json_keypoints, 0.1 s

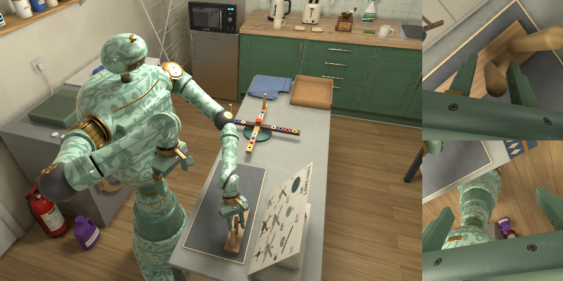R 370 -225 442, 0 0 -100, 0 -100 0, 110. L 518 -66 78, 33 -24 -91, -62 -78 -1, 40. Base. Camera 809 -682 1127, -41 64 -65, 86 52 -3
{"right": {"points": [370.3, -224.9, 562.1, 370.1, -159.7, 442.2, 370.2, -289.7, 442.0]}, "left": {"points": [478.9, -36.4, 187.3, 499.5, -89.4, 77.4, 536.9, -42.1, 78.1]}, "base": [0.0, 0.0, 0.000]}

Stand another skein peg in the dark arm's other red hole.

{"left": {"points": [479.0, -35.9, 187.1, 511.6, -73.8, 77.6, 524.2, -57.9, 77.7]}, "base": [0.0, 0.1, 0.000]}
